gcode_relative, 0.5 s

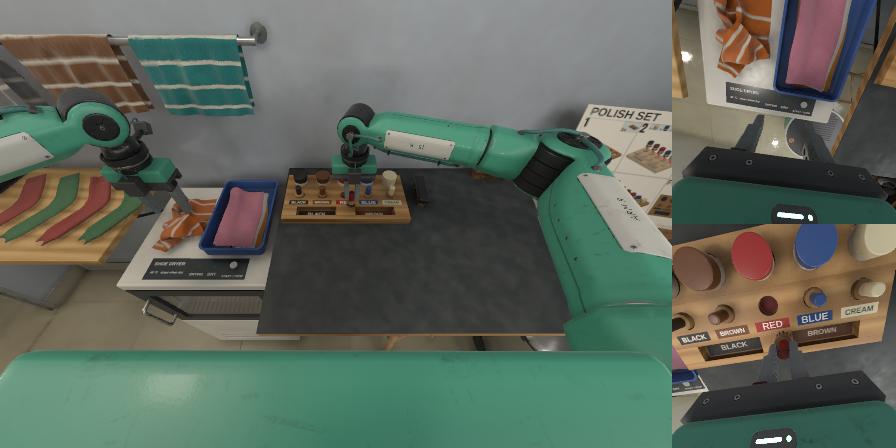R 598 -43 931, -1 0 -100, 1 -100 0, 16. L 477 382 1009, 0 0 -100, 0 -100 0, 58. Base. Head 0 52. Camera 131 2 1394, 61 0 -79, 0 -100 0

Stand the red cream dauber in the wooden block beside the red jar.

T1 G91 G1 X45.0 Y14.7 Z-2.5 A0.0 B0.0 C0.0 S9.3
